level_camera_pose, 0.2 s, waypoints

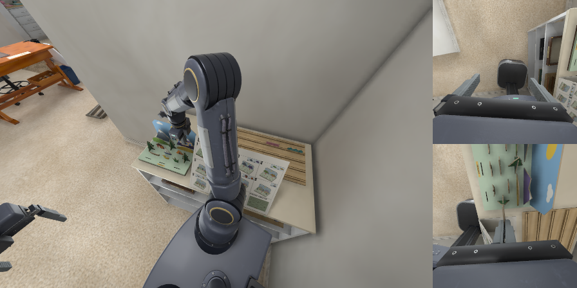R -162 564 461, 1 100 0, 34 0 94, 2. L -460 437 35, 0 100 0, 53 0 85, 110. Base. Head -58 52. Camera 1589, 0 78 62, 100 0 0
R459641365501600500534500594002 L385609259500600500553500585110 B500500500 E500500

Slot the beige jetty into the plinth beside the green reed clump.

R444658355502600505534495594000 E501500
